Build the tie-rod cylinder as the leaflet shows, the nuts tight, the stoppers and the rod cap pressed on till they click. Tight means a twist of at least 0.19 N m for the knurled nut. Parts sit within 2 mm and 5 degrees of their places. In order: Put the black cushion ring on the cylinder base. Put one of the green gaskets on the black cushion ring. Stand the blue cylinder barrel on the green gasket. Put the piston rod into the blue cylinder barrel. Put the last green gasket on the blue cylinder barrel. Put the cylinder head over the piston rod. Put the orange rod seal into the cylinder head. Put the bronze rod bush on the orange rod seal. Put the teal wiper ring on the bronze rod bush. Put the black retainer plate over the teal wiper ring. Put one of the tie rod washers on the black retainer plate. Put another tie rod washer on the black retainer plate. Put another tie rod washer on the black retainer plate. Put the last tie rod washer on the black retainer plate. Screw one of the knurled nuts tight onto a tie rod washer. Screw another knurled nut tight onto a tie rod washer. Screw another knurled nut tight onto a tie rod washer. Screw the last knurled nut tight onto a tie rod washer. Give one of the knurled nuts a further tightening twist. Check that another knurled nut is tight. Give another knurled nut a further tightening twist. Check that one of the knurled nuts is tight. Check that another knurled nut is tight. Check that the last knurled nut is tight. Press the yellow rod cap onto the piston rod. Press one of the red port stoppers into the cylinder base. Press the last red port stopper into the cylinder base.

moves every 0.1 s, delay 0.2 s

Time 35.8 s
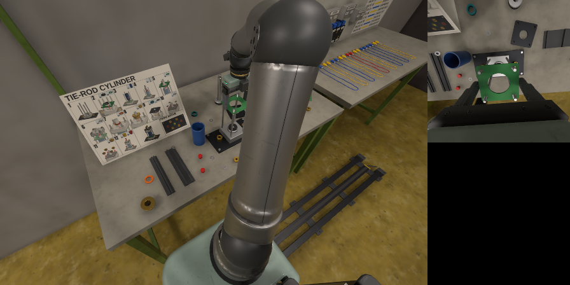C551 R525619399499600500585501553089e527523317

R500528500
R500528500
R500528500
R500528500
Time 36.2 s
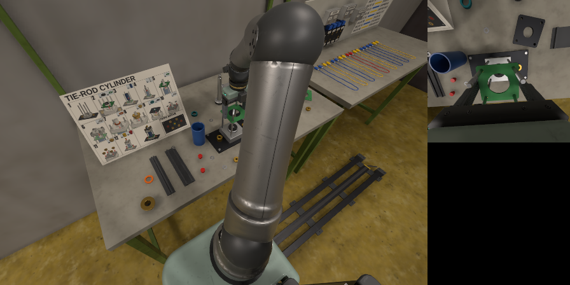C551 R525632399499600500585501553089e528526322

R500528500
R500527500e505510513
R500525500
R500519500
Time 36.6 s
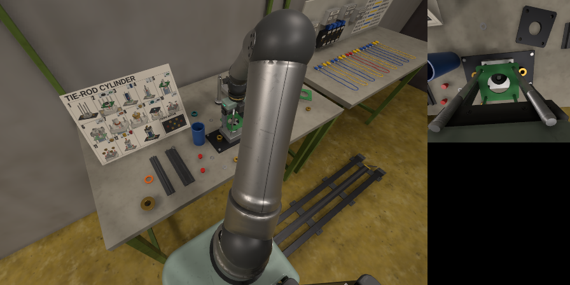C551 R525644399499600500585501553089e529530328

R500512500
R500508500
R500507500
R500505500
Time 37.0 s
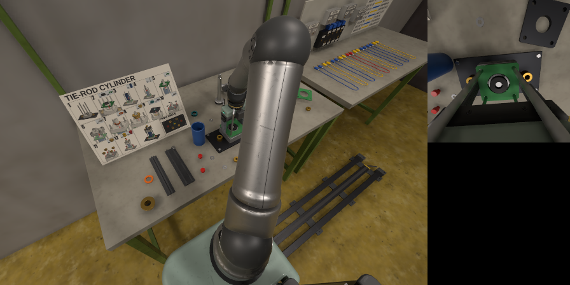C551 R525653399499600500585501553089e530533332

R500503500
hold
hold
R500502500500500500514
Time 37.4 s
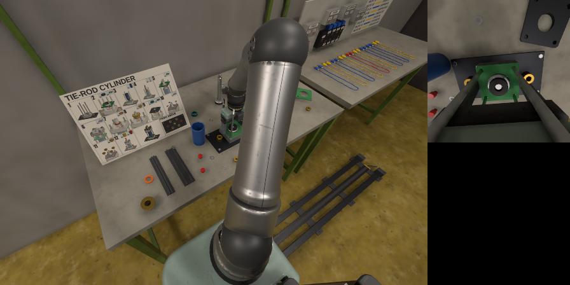C551 R525655399499600500585501553089e530534333

R500502500500500500508
hold
hold
hold
hold
